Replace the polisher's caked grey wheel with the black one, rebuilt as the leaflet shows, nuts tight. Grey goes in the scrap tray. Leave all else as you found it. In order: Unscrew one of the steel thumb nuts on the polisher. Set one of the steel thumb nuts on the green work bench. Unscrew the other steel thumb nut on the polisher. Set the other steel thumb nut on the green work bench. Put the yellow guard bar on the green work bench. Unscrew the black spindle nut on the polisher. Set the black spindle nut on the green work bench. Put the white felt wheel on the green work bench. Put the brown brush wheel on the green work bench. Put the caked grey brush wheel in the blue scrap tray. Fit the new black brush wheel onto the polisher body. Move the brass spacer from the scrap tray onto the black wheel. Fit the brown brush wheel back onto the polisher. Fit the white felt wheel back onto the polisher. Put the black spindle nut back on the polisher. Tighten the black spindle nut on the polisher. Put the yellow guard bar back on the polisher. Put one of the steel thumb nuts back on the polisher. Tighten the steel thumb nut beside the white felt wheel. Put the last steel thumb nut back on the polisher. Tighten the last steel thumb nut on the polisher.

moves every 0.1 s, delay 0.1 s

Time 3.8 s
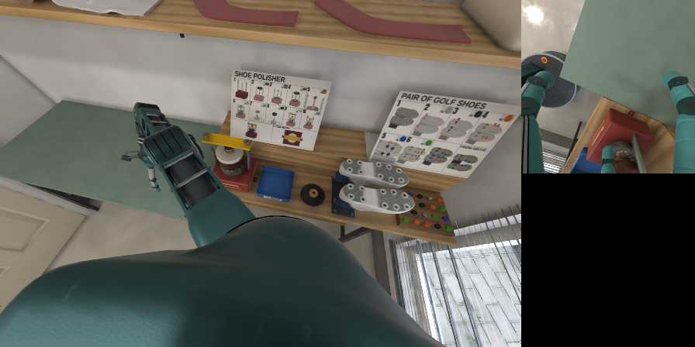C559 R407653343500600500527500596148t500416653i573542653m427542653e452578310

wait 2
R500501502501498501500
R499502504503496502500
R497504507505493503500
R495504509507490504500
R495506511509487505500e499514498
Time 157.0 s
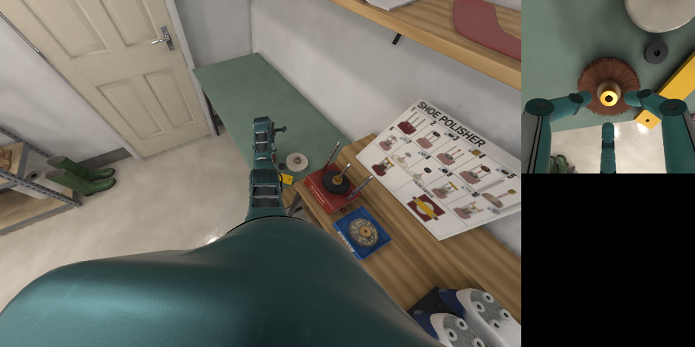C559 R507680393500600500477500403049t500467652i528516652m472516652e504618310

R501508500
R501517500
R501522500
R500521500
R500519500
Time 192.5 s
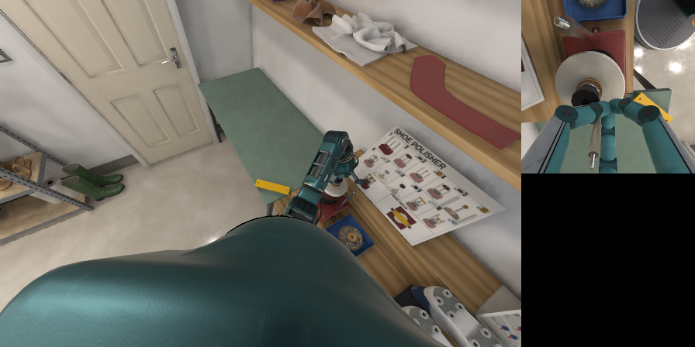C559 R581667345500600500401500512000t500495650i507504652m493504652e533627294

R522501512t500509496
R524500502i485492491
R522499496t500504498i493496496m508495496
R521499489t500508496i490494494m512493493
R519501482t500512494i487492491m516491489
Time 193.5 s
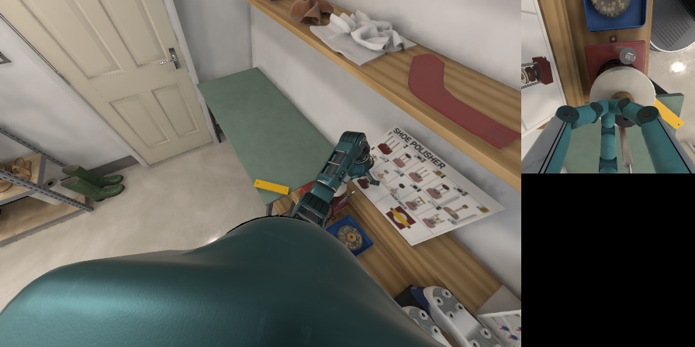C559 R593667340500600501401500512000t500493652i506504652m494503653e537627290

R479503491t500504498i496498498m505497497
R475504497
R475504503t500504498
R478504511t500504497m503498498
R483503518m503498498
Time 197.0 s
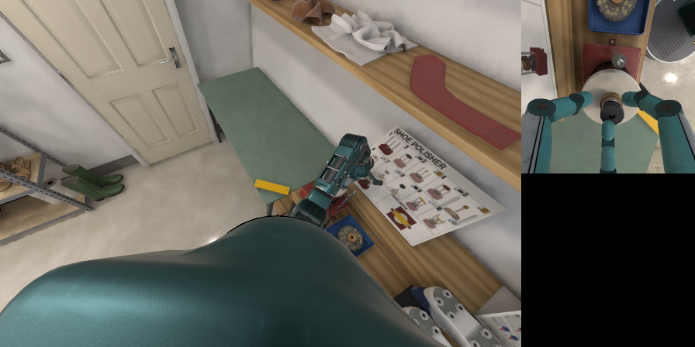C559 R591665339500600500400500493047t500467652i527516653m473516652e536629288

R496500504500489500500t500501500
R497500503500490500500i499500500
R496500503500490500500
R497500503501490500500
R496500503501489500500t500501500m501499500
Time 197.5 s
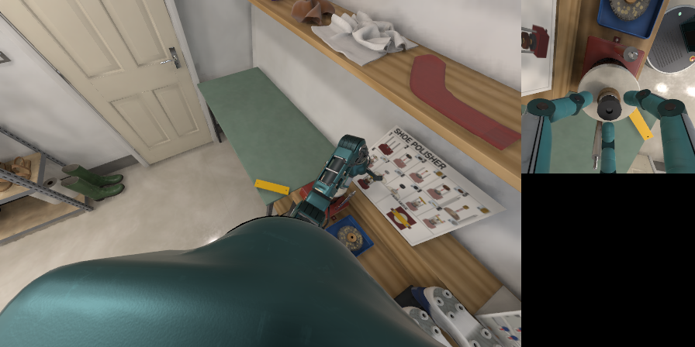C559 R589665341500600500403500476047t500468652i527516653m472516652e536630287

R497500503500489500500
R497501503500489500500
R498507502500486500500
R499512501500483500500
R500512500500481500500
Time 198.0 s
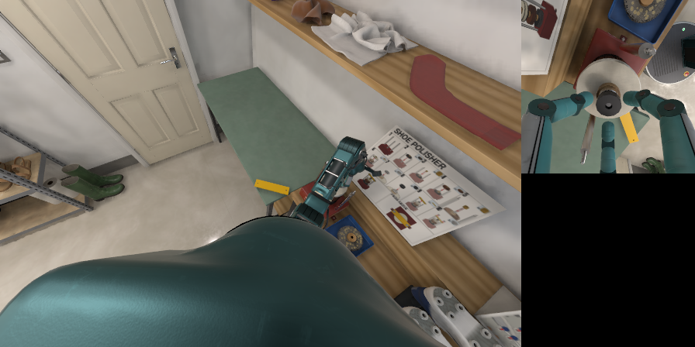C559 R587666342500600500412500453046t500469652i527516653m473515652e535632284

R500508500501482500500
R500504500501489500500
R500502500500496500500
hold
R500500500
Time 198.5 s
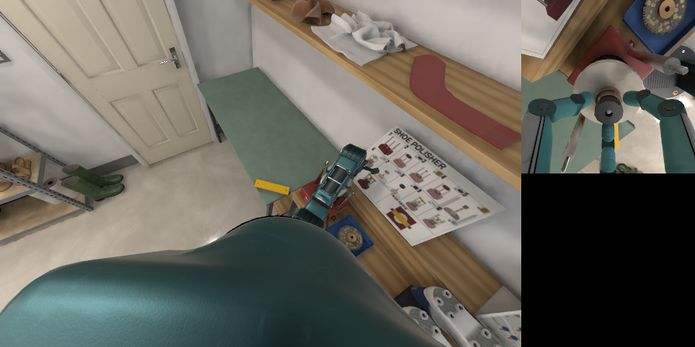C559 R587670343500600500423500436046t500469652i527516653m473515652e535633282

Rt500502500i497498500m502499500
Rt500505500i495497500m504498500
R499500499500501500500i495497500
R499500500500503500500t500505500i495497500m504498500
R499500500500505500500t500505500i495497500m504498500
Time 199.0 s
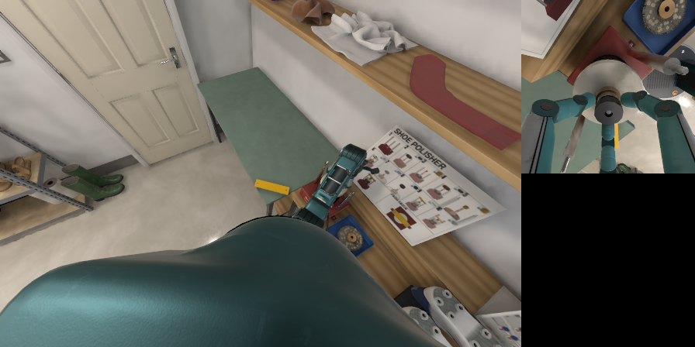C559 R587670342500600500423500437037t500474652i523513653m476514652e534633282

R500499500500506500500t500505500i498499500m499500500
R500500500500509500500t500502499i495497498m504498499
R500500500500525500500t500507496i489494494m511494495
R499500500500543500500t500512494i482490490m518490491
R499500501500552500500i484491492m516491492
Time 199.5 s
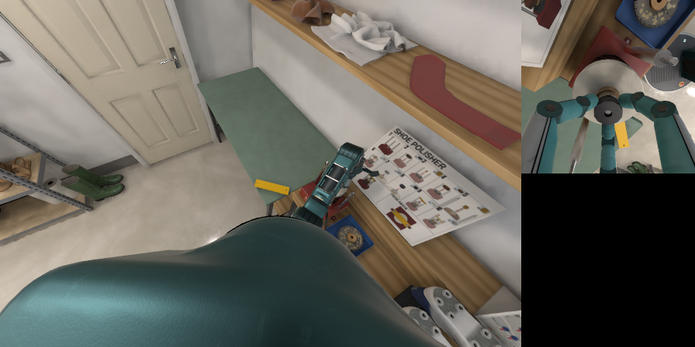C559 R587670342500600500412500453033t500476652i521512653m477513653e534633284

R500499501500554500500t500512495i483491492m517490492
R500499501500554500500t500513495i482490491m518490492
R500499501500554500500
R501499502499554500500
R501499502499550500500
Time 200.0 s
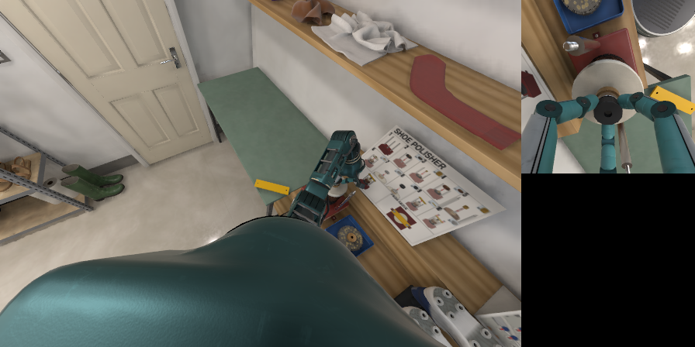C559 R587670342500600501415499553031t500477652i520512652m478513652e538621297

R501499501499533500500
hold
hold
hold
R501499501501498500500t500506497i491495496m509495496
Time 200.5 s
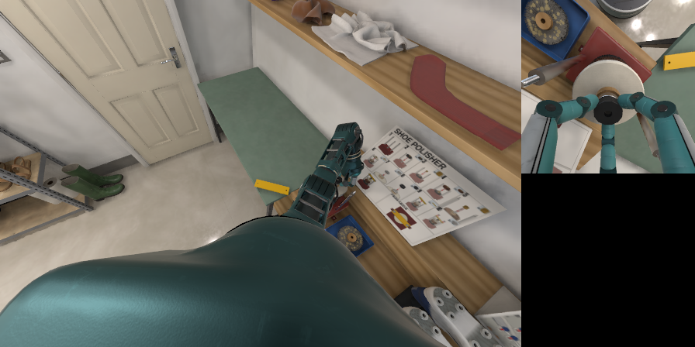C559 R587670342500600499441501581031t500477652i520512652m478513652e541615301

R501499501501497500500t500499500i499500500m501500500
R501499501501495500500i501500500m499500500
R501499501500491501500t500499500i501501500m499501500
R501500501500474501500t500498500i501501500m498501500
R500501501500457500500t500497500i501501499m498501500
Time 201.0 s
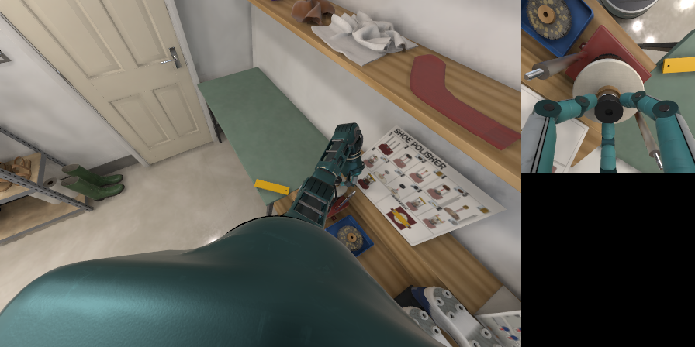C559 R587669343500600500433500574036t500475652i523513653m477513652e540617300

R499501499500447500500
R499500499500445500500
R500500499501445500500i501501500
R501500499501445500500
R501500499501445500500t500499500
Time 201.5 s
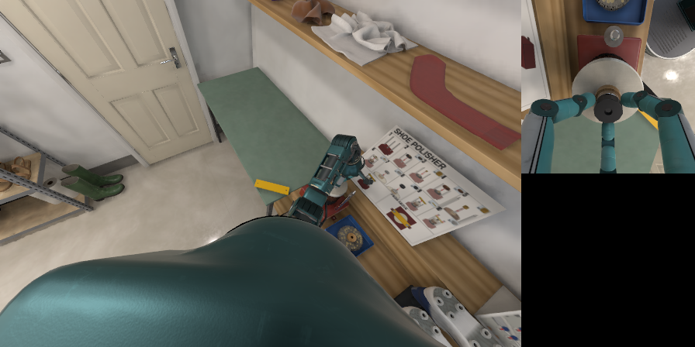C559 R587670343499600500401499489040t500472652i524514652m475514652e535629290

R501500500501449499500
R500500499501468499500
R500500499500487500500
hold
hold
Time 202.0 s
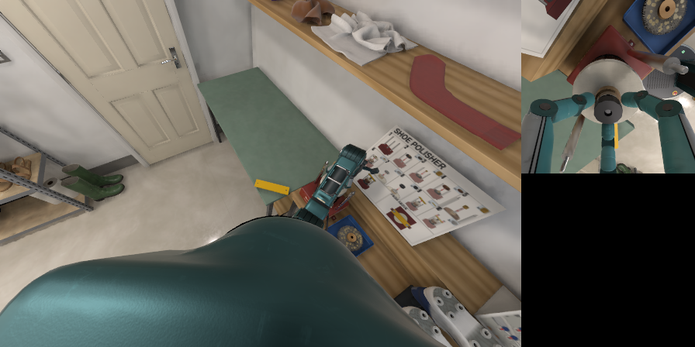C559 R587669343500600500424500435041t500471652i525514652m475514652e535633282

R500500500500501500500
hold
R500500500500502500500t500504500i496498500m504498500
R500500500500504500500
R500500500500505500500t500504500i496498500m504498500
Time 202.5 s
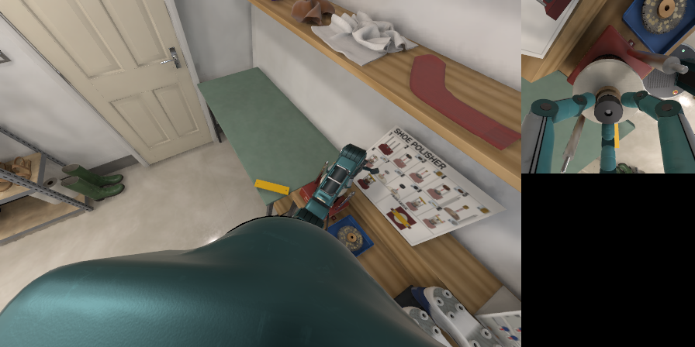C559 R587669343500600500422500438036t500474652i523513652m477513653e535633282

R500500500500506500500t500504500i496497500m500500499
R500501500500517500500t500504501i500500499
R499501500500535500500t500504498i494496497m508496497
R499501500499549500500t500507496i488493494m514492494
R499500500499555500500t500510494i485491493m517491493
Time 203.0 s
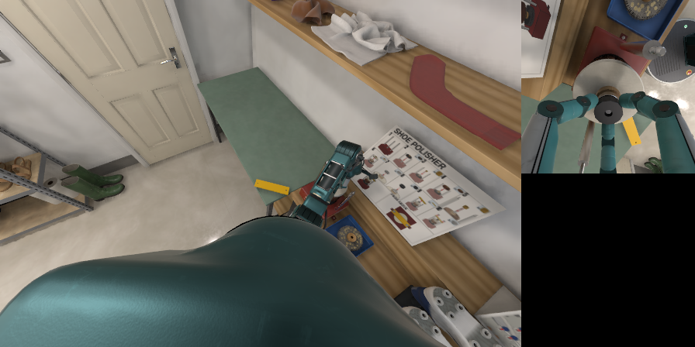C559 R587670342500600500402500478033t500476652i521512652m478513652e534631287

R500500500500556500500t500510496i486492494m514492495
R500500501500556500500t500511495i485492493m516491493
R501499500499544499500t500513495i484491492m516491493
R501499500499523499500t500514495i483490492m517490492
R501499500500508500500t500513495
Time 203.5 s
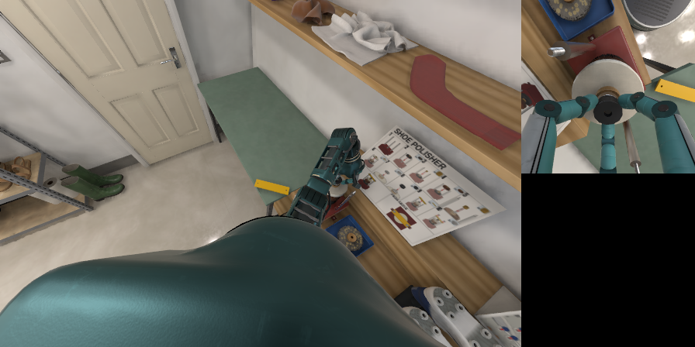C559 R587670342500600500415501553032t500476652i521512652m479512652e537622296

R500500500500498500500
hold
hold
hold
hold
R500500500500508500500
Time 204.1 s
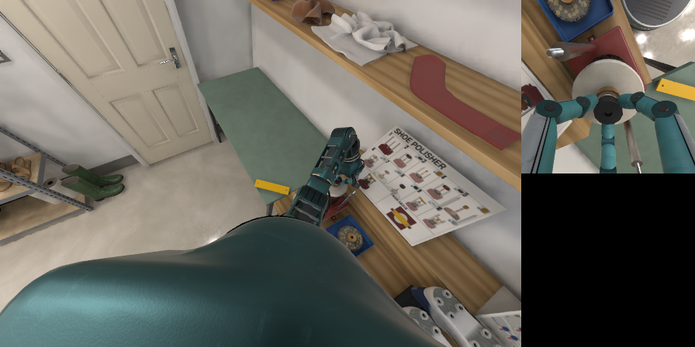C559 R587670342500600500414501551032t500476652i521512652m479512652e537623296

R500500500500515500500
R500500500500518500500
R501499500501519500500
R501499501501519500500
R501499501500517501500
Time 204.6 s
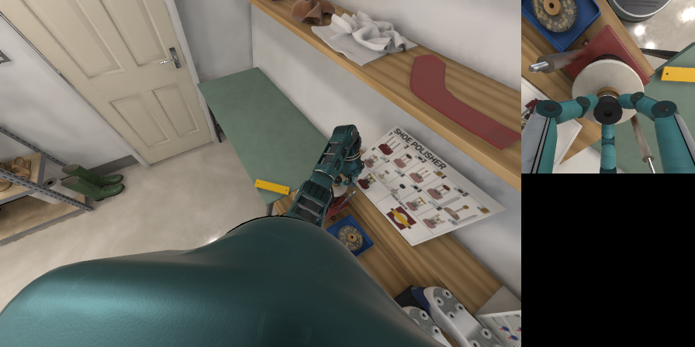C559 R587670342500600500431500573032t500476652i521512652m478512652e540618299

R501499500500511501500
R501499500500505500500
hold
hold
Rt500507497i491495496m509495496
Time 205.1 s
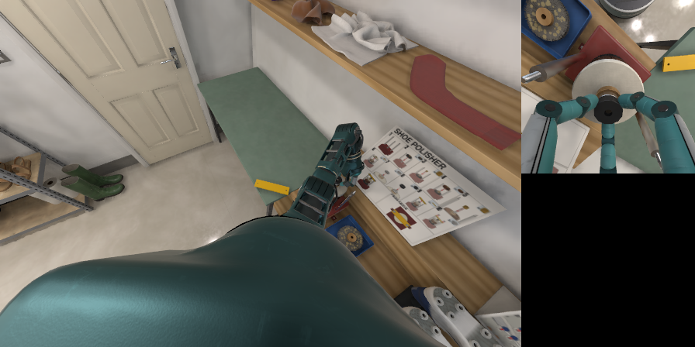C559 R587670342500600500438500578032t500476652i521512652m479512652e541616301

R501498500t500501500i500500501m501500500
Rt500499500i501500500m499500500
R500496500t500498500i501500500m499501500
R499487500500498500500t500498500i501500499m498501500
R497477500500495500500t500497500i501501499m498501500
R493475499500489500500t500492500i507504499m493504500
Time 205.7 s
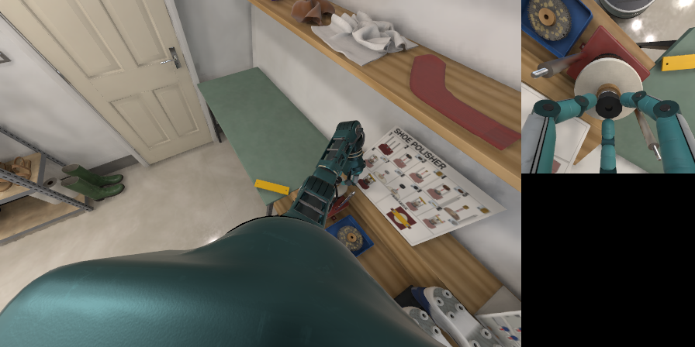C559 R587664342500600500436500577037t500473652i523513653m476514653e540616301

R487480498500484500500t500486500i512507500m489506500
R481487498500481500500t500483500i515509500m485508500
R477492500500480500500t500484500i515509500m485509500
R475498502499480500500t500489500i510506500
R475503503499481500500
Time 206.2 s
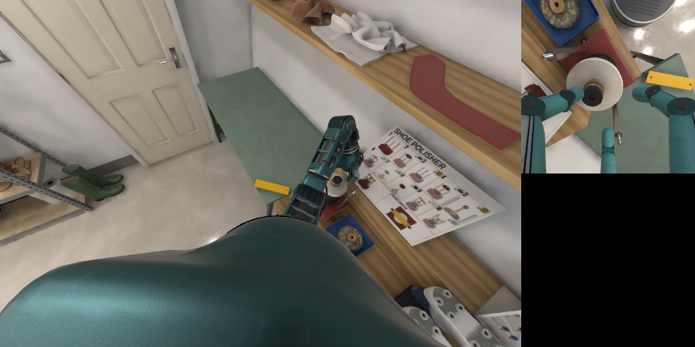C559 R577658342500600500415500552080t500452652i542524652m459524653e533624297

R475507504500481500500t500498500
R475510504500481501500
R476512505500481500500
R477514505500481500500
R477516506500481500500
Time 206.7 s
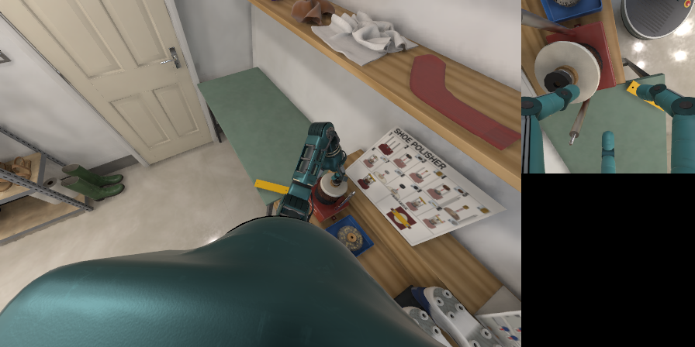C559 R564663345500600500402500520084t500450652i543525652m457525653e524631292

R478517506501481501500
R478517506501481500500
R478518506500481500500
R478519507500480500500
R479521507500480500500
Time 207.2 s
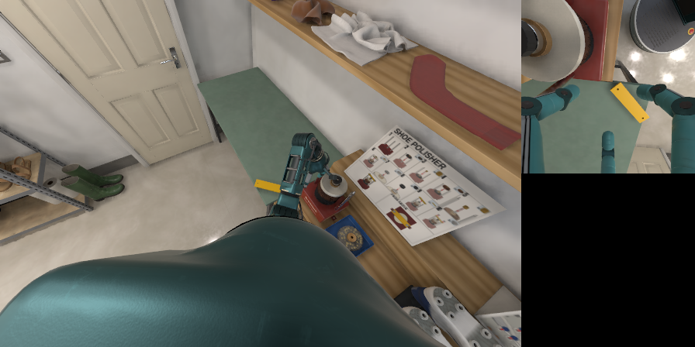C559 R554671348500600500401500489084t500450652i543525652m457525653e518635287

R479522506501481500500
R479522506501481500500
R479522507501481500500
R479523507500481501500
R479524507500481501500
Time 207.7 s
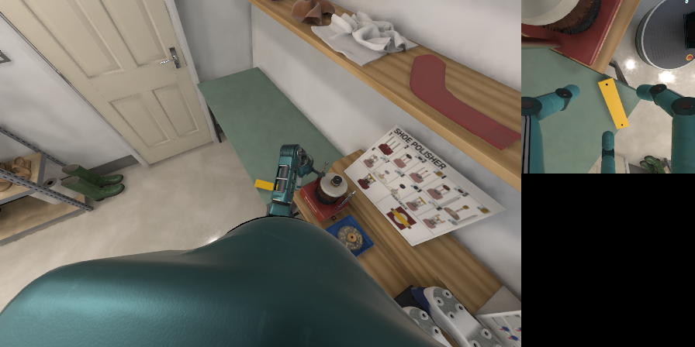C559 R542684351500600500412500452084t500450652i543525652m457525653e513640280

R479525508500481500500
R479526508501481500500
R478526508501481500500
R478527507501481500500
R479528508501481500500
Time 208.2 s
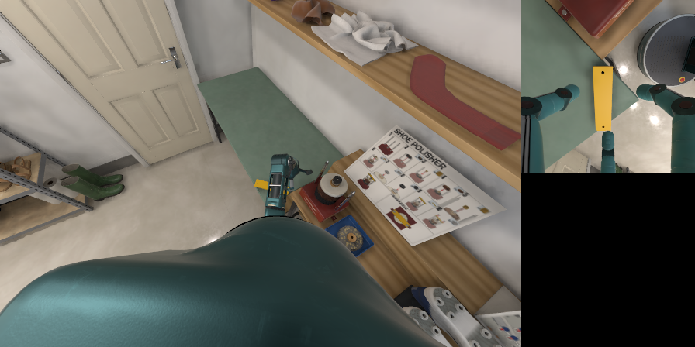C559 R531697355500600500434500425084t500450652i543525652m457525653e509641277

R479530508501481500500
R479530508500481500500
R479531508500481501500
R481531507501482501500
R487527503501486500500
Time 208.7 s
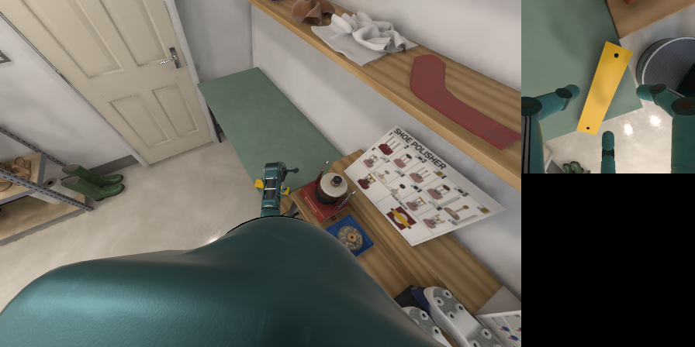C559 R520714359500600500463500407084t500450652i543525652m457525653e508641279

R494520500501491500500
R499511499
hold
R500500500500500500500
hold
